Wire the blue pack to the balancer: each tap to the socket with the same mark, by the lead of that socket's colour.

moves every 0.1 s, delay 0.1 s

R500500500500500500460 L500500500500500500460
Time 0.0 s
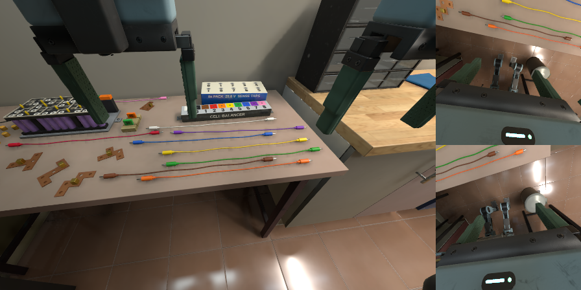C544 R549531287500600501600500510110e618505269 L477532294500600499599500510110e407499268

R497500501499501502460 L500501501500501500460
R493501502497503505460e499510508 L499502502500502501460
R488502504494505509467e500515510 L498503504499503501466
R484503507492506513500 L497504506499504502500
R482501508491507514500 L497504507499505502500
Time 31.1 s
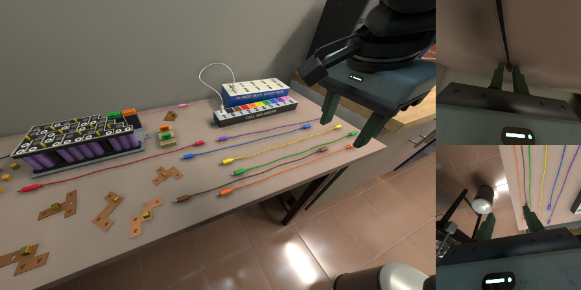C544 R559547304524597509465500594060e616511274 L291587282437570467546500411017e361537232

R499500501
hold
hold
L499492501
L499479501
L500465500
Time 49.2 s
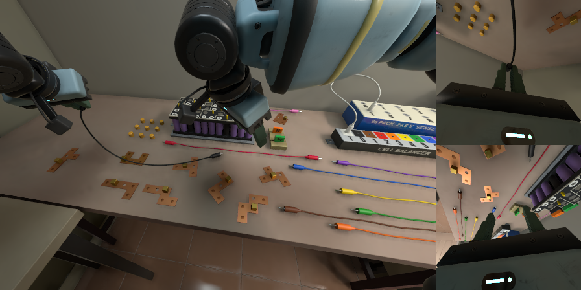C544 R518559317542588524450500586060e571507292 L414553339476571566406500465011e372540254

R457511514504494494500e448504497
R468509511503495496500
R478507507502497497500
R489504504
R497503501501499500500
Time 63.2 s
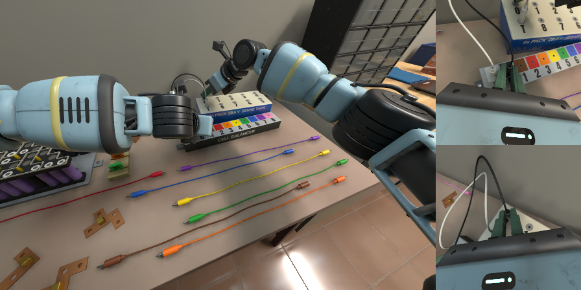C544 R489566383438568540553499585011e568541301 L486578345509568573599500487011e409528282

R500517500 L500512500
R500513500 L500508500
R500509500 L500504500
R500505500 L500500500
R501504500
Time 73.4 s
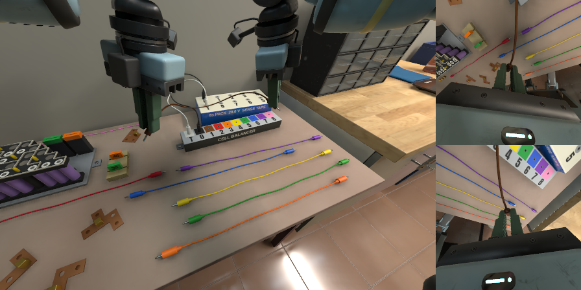C544 R534547333521598503542489590010e584502287 L469547309483598488591511461011e416495269

R484490524504513513500e490500503 L512490532512488493500
R483491527505512513500 L512493531513489493500e502507506
R481492529506510514500 L513495530514490493500e500513509
R480496531507508515500 L514500529515492493500e498515509
R479497533509506515500 L516503527516494494500e497516508
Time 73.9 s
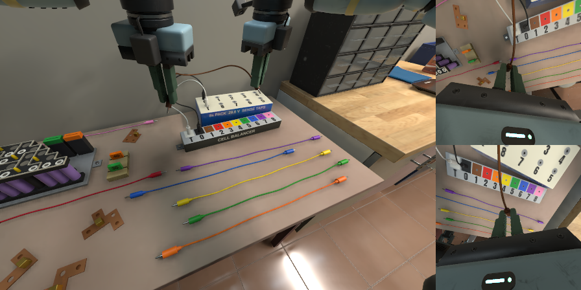C544 R525541348497600508564496577011e579504290 L476542326497600508599504484011e419498272

R479499534511504515500 L516506523518496495500e496511505
R478501534512502515500 L516508521519498496500e496507503
R478503534512500514500 L516511518518500497500e495510504
R479504534513498514500 L516513517518501498500e495513505
R478506535514498514500 L516514517519502498500
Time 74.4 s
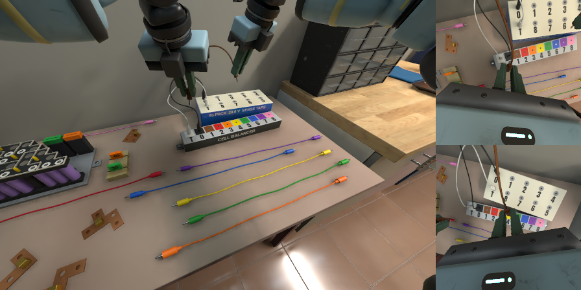C544 R513541366471592527569501572011e575510293 L484546338504592540600500491011e417505275

R479506534514498514500 L516514516519502498500
R480511531512498513500 L515520514517501498500
R483518528511498511500 L513526512515501499500
R489528518507499507500 L508532508510501499500
R495532508504499503500e506517503 L504534504505501499500e500515506
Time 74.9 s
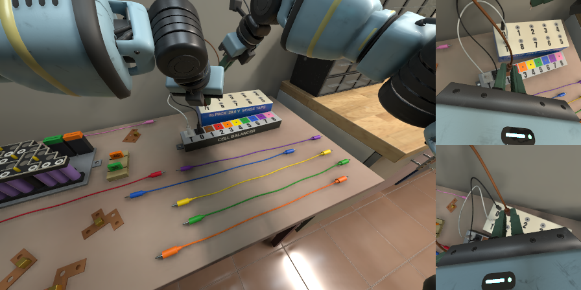C544 R503546384450574545567500574011e573521297 L493556346508574567599500488011e418511278

R498528502 L501528501
R500522500 L500521500
R500513500 L500513500
R500506499 L500506500
R500502499
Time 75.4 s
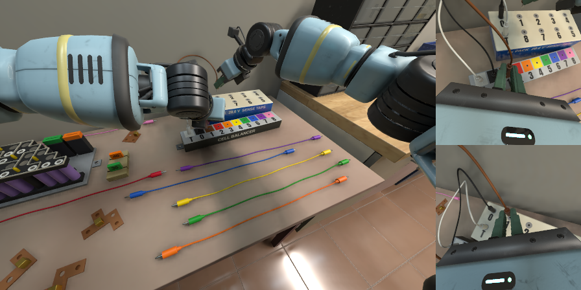C544 R501559386447571547566500575011e575528298 L494570347510570570599500487011e417517281

hold
hold
hold
hold
hold
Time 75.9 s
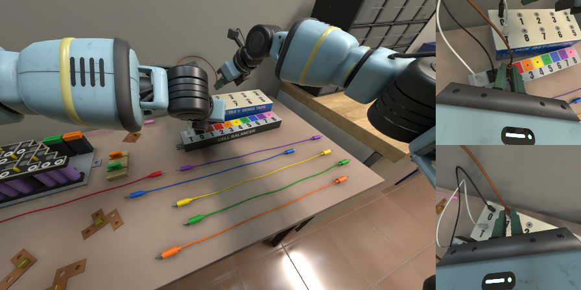C544 R501560386447571547566500575011e576528298 L494570347510571570599500487011e418518281

hold
hold
R500504499 L500504500
R500509499 L500508501
R500510500 L500510501
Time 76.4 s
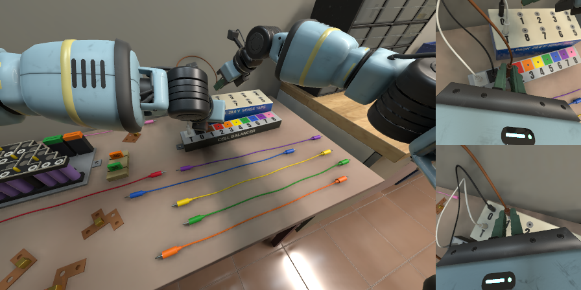C544 R501561386447571547566499575011e576528298 L494571347510571570599500487011e417518281

R500508500 L500508500
R500507500 L500507500
R501507500 L500506500
L500504500
hold
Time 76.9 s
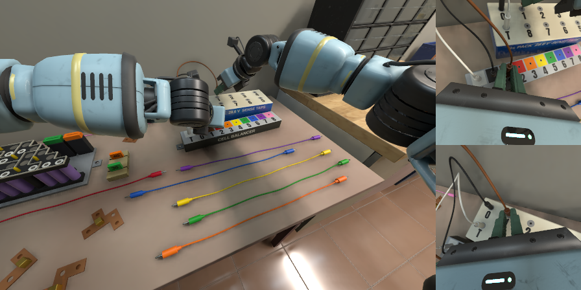C544 R501565386447571547566499575011e577531299 L494575348510570571599500487011e418521282

hold
R500507501 L500508500
R500511500 L500512500e502502501
R500514501 L500514501
R500515501e499502500 L500516500
R500518501498500499500 L500519501
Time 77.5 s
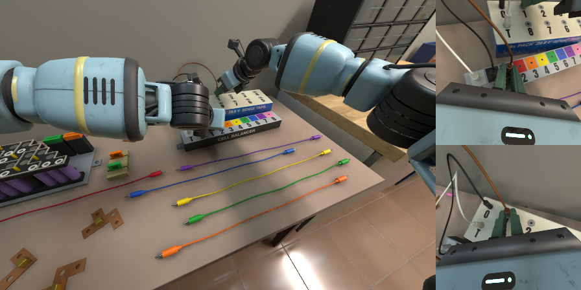C544 R501566386447569548566499575011e578532299 L494576348510569572599500487011e418521282

R500519501 L500519501
R500518501 L500518500
R500517501 L500518500496500501500
R500513501 L500513500
R500508501 L500509500
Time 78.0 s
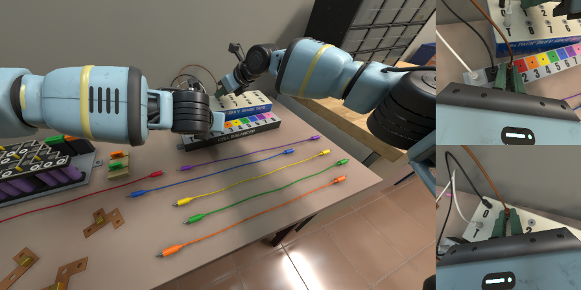C544 R502567386446568549567500574010e578532300 L494578348510568573599500487011e418522283

R500503501 L500504500
R500500501 L500500500
R500499501
L500499500
hold
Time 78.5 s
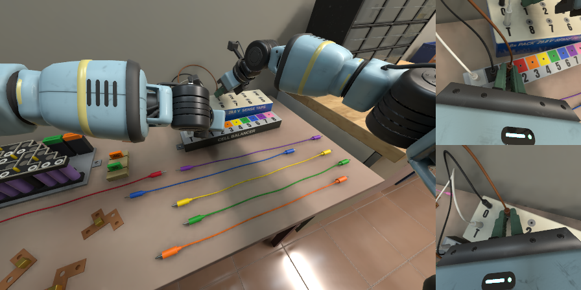C544 R501567386447571547566500575010e577531299 L494577347509570570599500487011e418521282

hold
hold
R500499500500500500510 L500499499500500500510
L500499499500500500509
R500500500 L500500500
